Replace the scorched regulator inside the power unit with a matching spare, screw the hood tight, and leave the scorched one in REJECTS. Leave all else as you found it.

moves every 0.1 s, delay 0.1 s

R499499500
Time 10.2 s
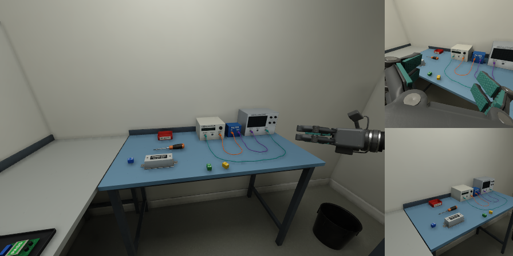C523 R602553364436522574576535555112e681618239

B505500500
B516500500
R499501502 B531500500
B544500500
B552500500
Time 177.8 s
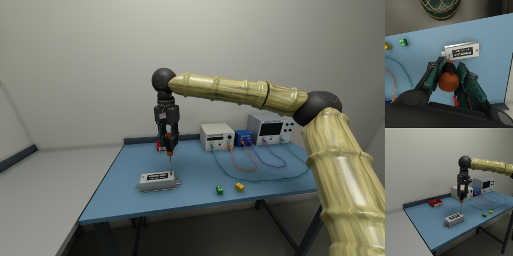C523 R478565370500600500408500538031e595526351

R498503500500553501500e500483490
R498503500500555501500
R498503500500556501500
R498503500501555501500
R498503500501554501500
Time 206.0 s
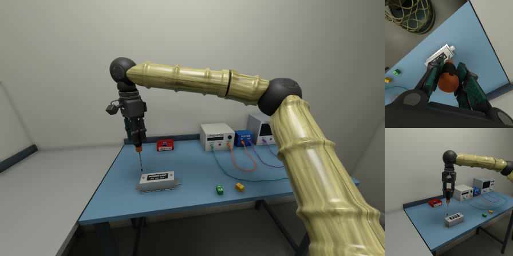C523 R447558366500600500422500562031e566519354

R500500500500461500500
R499500500500482500500
R499500499
hold
hold
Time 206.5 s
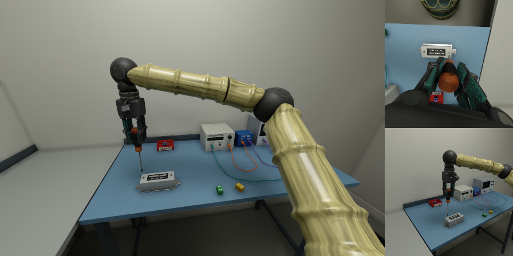C523 R447558366500600500401500510031e565525357

R500501500
R501510498500498500500
R502519496500496500500
R502518497
R501510499e501508503
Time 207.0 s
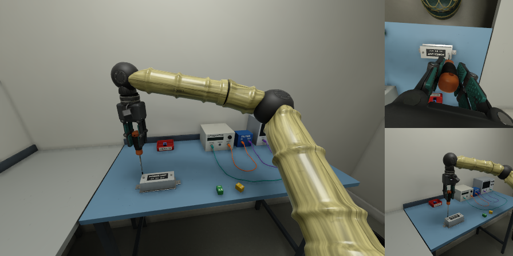C523 R448563365500600500400500507031e566527358

R500506500
R500505500
R500503500
hold
hold
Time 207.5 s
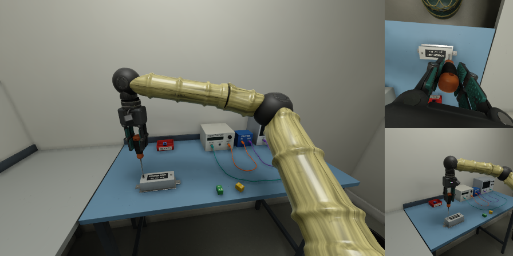C523 R448565365499600500400499507031e567529359

R499503500500523499500
R499503499500545500500
R499503499500553500500
R498503500500553500500
R498503500500555500500
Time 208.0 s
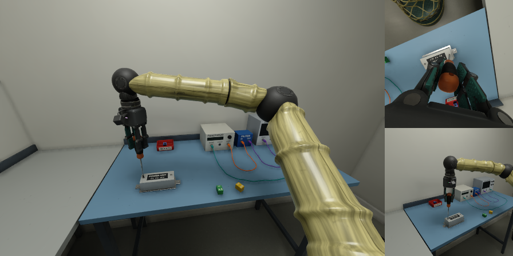C523 R448565365500600500417500556031e567523356

R498503499501554501500
R499503499501554501500e501480488
R499503500501555501500
R498503500500555500500
R498503500501555500500
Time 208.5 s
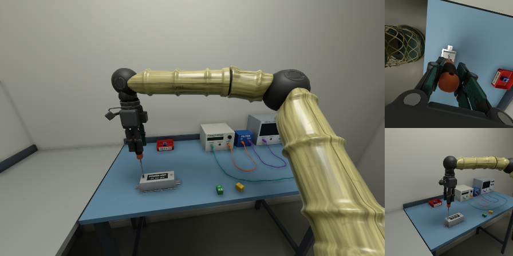C523 R448565365500600499505501600031e567511349

R499503500501554500500
R500503500501555500500
R500503500500556500500
R499502500500557500500
R499502499500557499500
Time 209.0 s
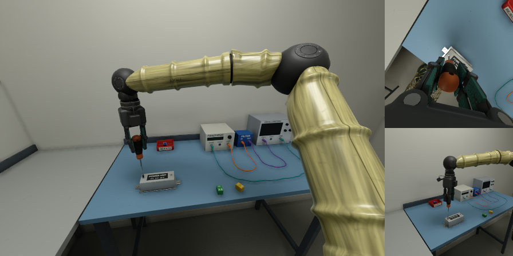C523 R448566365499600499589501546031e565498339

R499502499500557499500
R499502499500557500500
R499502500500557500500
R499502500500556499500
R499502500500557499500
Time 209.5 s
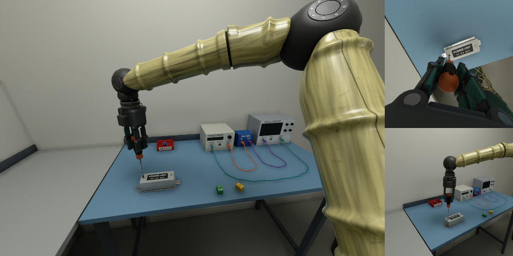C523 R447566365499600500583500444031e558483324

R499502499500556499500
R500502499500556499500
R500498499500544499500e482485475
R500492499500521499500e498497495
R500489500499493499500e512508514
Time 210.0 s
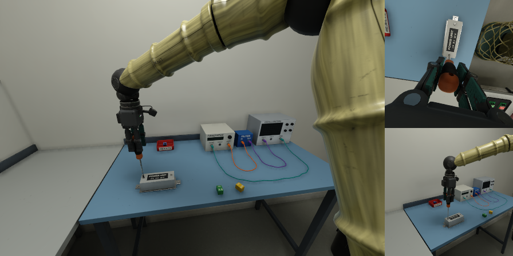C523 R448566365500600501498501400031e548472308

R501491502500465500500e521516527
R500495502500448500500
R500496501500444500500
R500497501499444500500
R500497501499444500500
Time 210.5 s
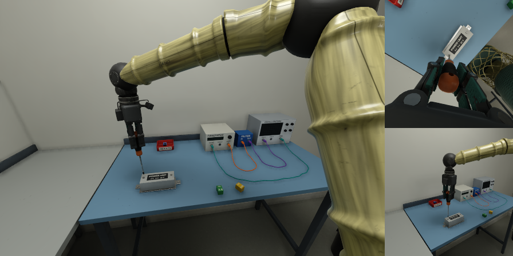C523 R447562365500600500557500418031e557480321

R500497501500444500500
R500496501500443500500
R500496501500443500500
R499497501500443500500
R499497501500447500500e505521518
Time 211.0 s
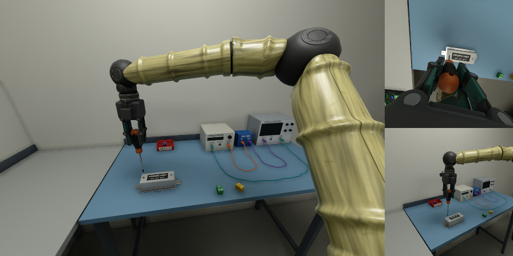C523 R448559366500600500599500511031e564494336

R500497500500452500500e503514512
R500497500500455500500
R500498500500453500500
R500500501500449499500
R500501500500447499500
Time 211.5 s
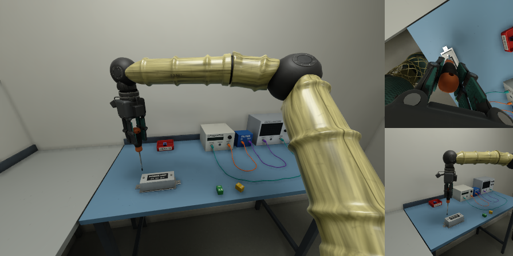C523 R448558366500600500549500587031e566505344

R499500499499447500500
R499500499499446500500
R500500500500447500500
R500500500500447500500
R500500499500446500500
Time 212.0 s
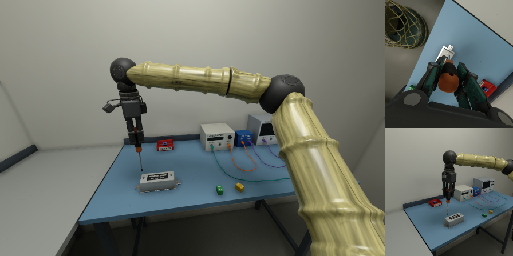C523 R447558366500600500452500588031e566517352

R499500500500446500500e496524513
R499500500500447500500
R499500500500457499500
R500500499500478499500
R500500499500494500500
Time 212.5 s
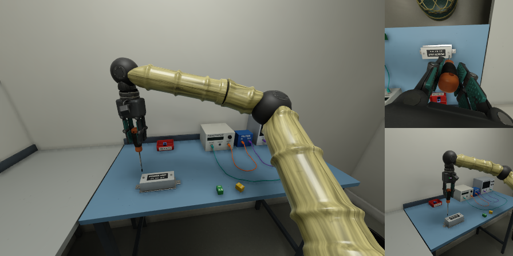C523 R447558366500600500401500511031e565528358

hold
hold
hold
hold
hold
R500510497500498500500e503496498
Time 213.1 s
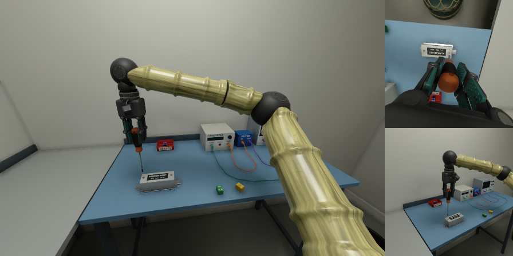C523 R448558366500600500400500505031e565528359

R500519496500496500500e506493496
R501518497e505497498
R501510499e503501500
R500506500
R500504500
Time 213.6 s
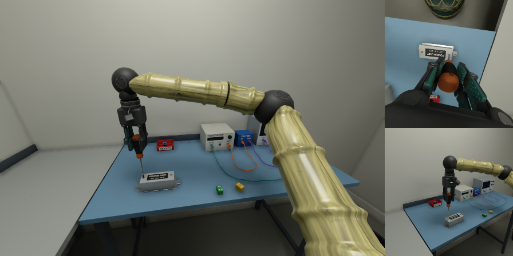C523 R448565365500600500400500502031e567527358

R500503499
hold
R499503500
hold
R499503500500503500500
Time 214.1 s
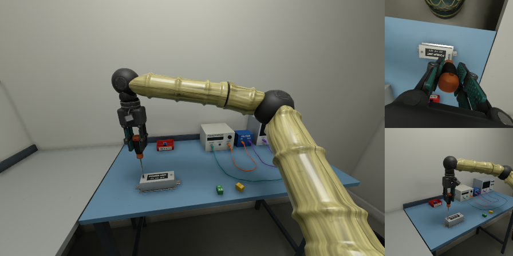C523 R448565365500600500400500502031e567527358

R500503499500521500500
R499503499500540501500
R499503499500549501500
R498503500500550500500
R498503500500550501500
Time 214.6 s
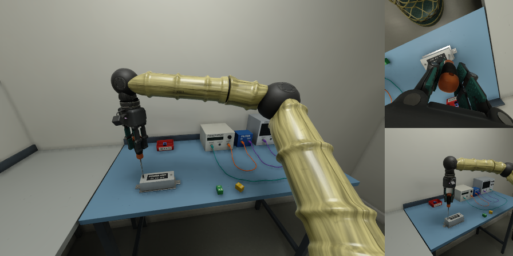C523 R448566365500600500418500557031e567521355

R498503500500551501500
R499503500501551501500
R499503500501551501500
R499503500501551501500
R499503500501551500500
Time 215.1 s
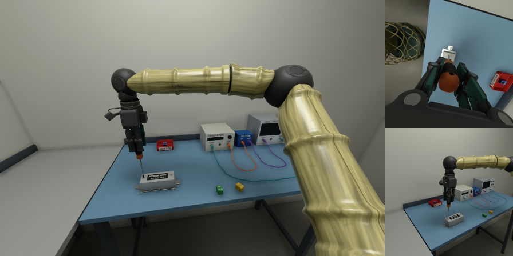C523 R447566365500600499499501600031e567510348

R499503500500551500500
R499503500500551500500
R499503499500550500500
R499502499500551500500
R499502499500551500500
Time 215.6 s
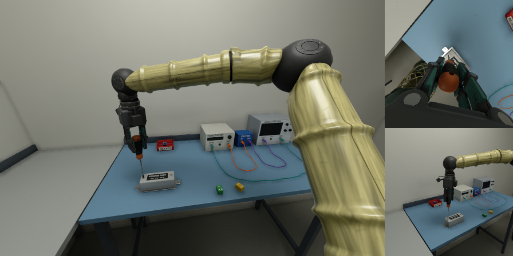C523 R447566365500600500582500558031e564497338

R499502499500550500500
R499502499500550500500
R499502499499550500500
R499502500499550500500
R499502500499551500500
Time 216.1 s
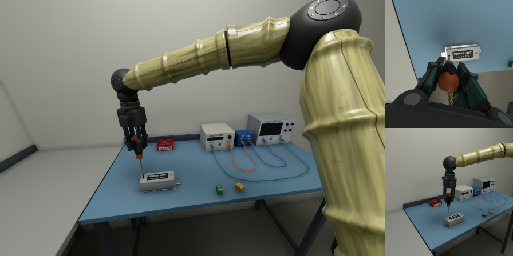C523 R447566365500600500594500467031e559484326

R499502499500551500500
R499502499500549500500
R499502499500531500500
hold
hold
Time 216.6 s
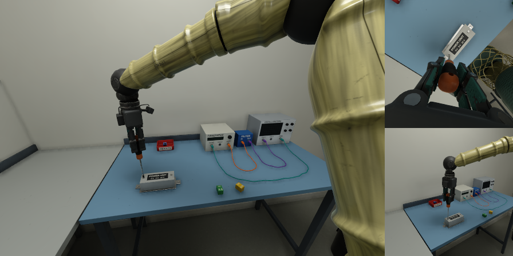C523 R447566365500600500549500413031e551474313

hold
R499502500500498500500e506506510
R499501500500493500500e512513519
R500496501499494500500e513512518
R501490500e511509513
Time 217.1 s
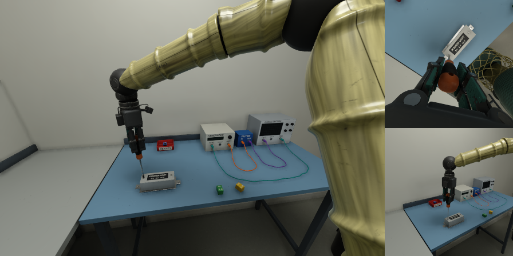C523 R447566365501600500554500416031e553477316

R500485499e511507509
R500484499500499500500e507504505
R500486503500496501500
R501489505500491502500
R503495511500477504500
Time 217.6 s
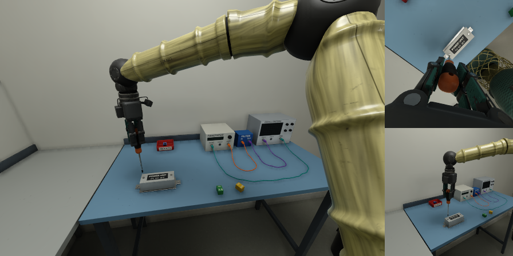C523 R447559365499600500558500419031e558480320

R505499519501462507500
R507504525502455509500
R508505525503454510500
R507505523505454510500
R506505523506454510500
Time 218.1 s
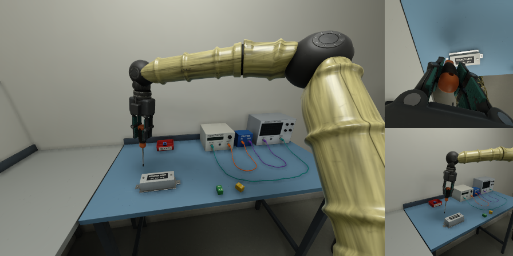C523 R450559376485599498597514480031e571494335

R506505523508455510500
R507505524510454510500
R507505523511455511500
R506505524513455511500
R506506524514456511500
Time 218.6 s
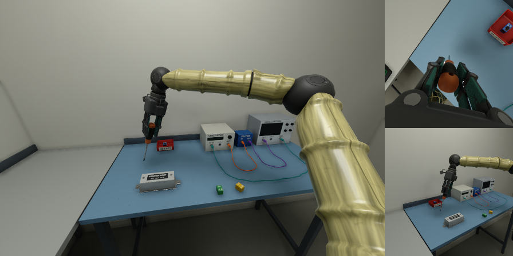C523 R454562389469595495573528562031e583516349

R506506523516456511500
R507508522517458512500
R507512522518460512500
R505516518515467510500
R503518512511478506500e507519505
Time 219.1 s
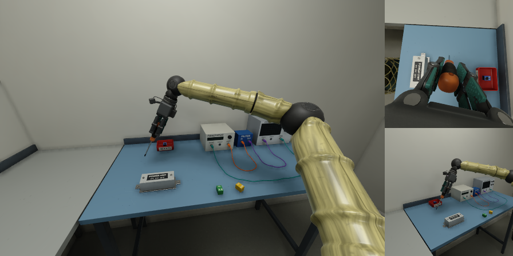C523 R458567402453588492500509600031e592537357

R501522506507488503500e506513503
R500527502503495502500e505513503
R500528501e504513503
R500523500500500500506
R504516500500500498500
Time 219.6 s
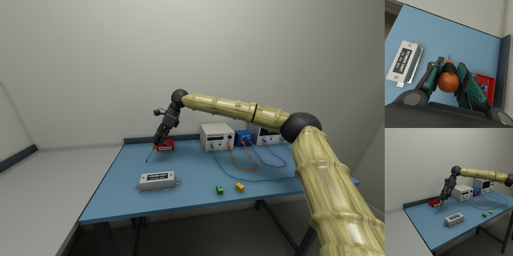C523 R458580405450586492484500599031e595546359

R510513500501500495500
R518515502501500492500
R525519504502500488500
R527523505502500486500
R525523504502500486500
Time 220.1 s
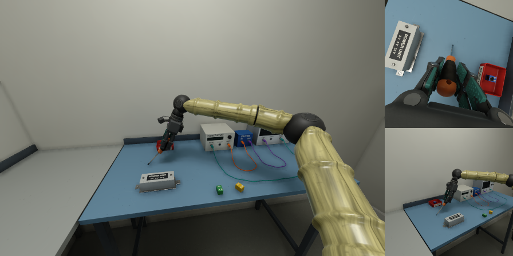C523 R467589406462592494483500599031e597546358

R523526503502500486500
R520528503502500485500
R517530502502500485500
R513530502503500486500
R510528501503500488500
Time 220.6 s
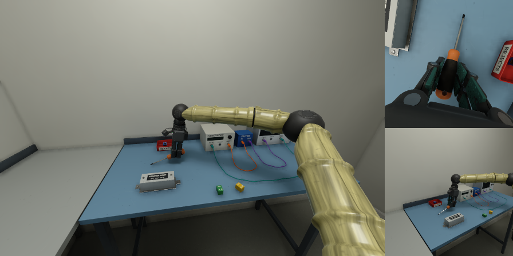C523 R479605408487599497483500599032e596543358

R507524501502500489500
R504515500501500493500
R501506500
R501501500500500498500
R500500500
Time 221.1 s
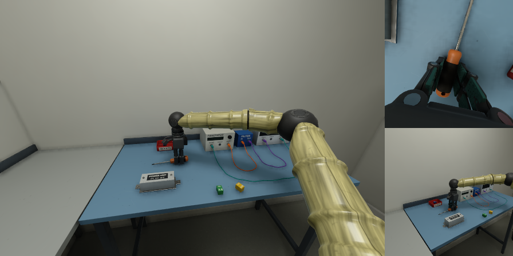C523 R481614409499600500484500599031e591543360

R499500500500500499524
hold
hold
hold
hold
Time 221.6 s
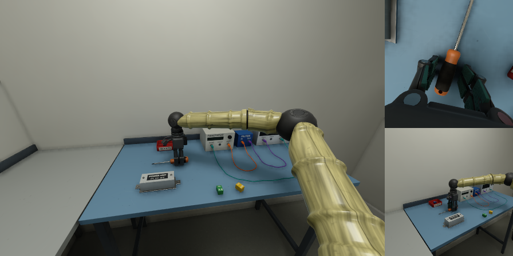C523 R481614409500600500483500599055e591543360

hold
R500489500
R500477499
R501465496501500501500
R503459491503500501507
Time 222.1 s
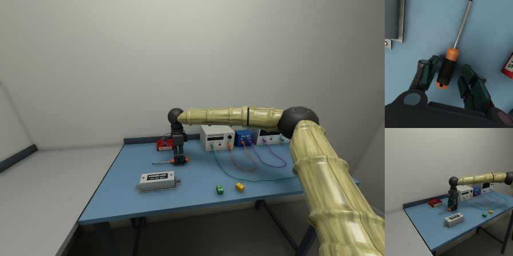C523 R482607408500600500484500599055e591541359

R507457483506500502500e519482486
R510459475508500504512
R514463468510500505500
R516465463512500505506
R515468463512500505500
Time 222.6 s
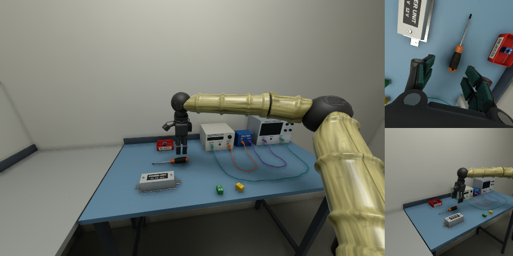C523 R487585396493599515484484597073e603530350

R514472467510500505500
R510480476507500504503
R506487484505500502500
R502493492
R500498497
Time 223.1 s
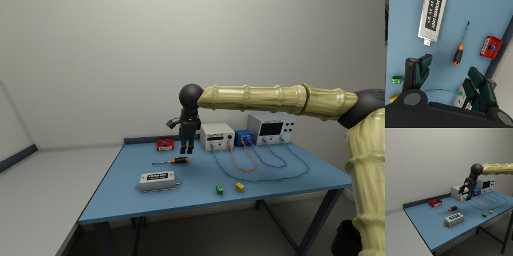C523 R493573382487594531486467593080e618524338

hold
hold
hold
hold
hold
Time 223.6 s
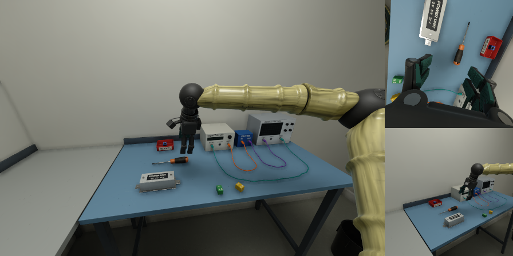C523 R493573382487594530486468594080e618524338

R500500500
hold
hold
hold
hold
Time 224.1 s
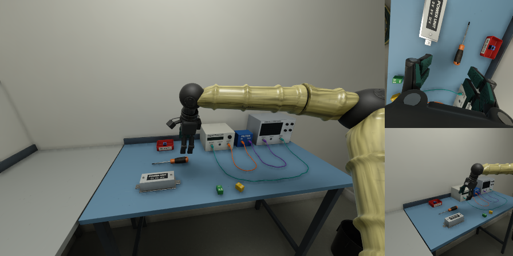C523 R493573382487594530486468594080e618524338

done
